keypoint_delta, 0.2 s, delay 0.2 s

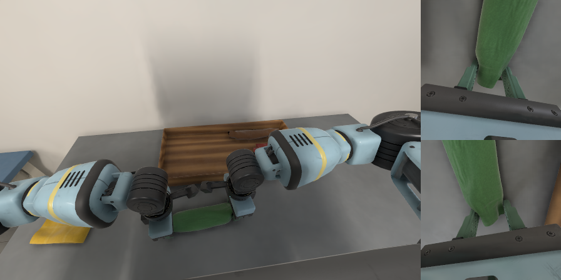R 72 500 202, -1 100 0, -22 0 97, 46. L -120 500 155, 1 100 0, 22 0 -97, 45. Base. Head -7 45. Camera 512, 0 70 71, 100 0 0

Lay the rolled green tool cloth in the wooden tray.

R500502500498499508502499490 L500502500498499507502499490 B500500500 E501500
